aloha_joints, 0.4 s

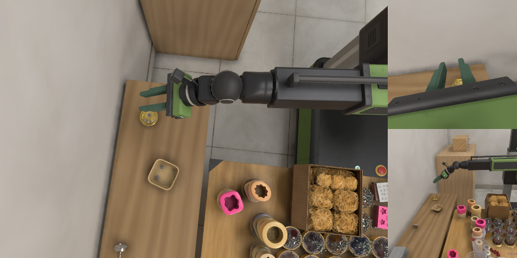R joints 85 162 0 -35 0, 124 -888 200, 7 -81 -58, -100 -8 0, 30. Torso joints 348. Camera 314 -737 964, -17 -1 -99, -11 99 1
[1.487, 0.162, -0.004, -0.615, 0.002, 0.27, 0.348]

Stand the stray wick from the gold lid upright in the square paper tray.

[1.487, 0.162, -0.004, -0.617, 0.002, 0.27, 0.300]
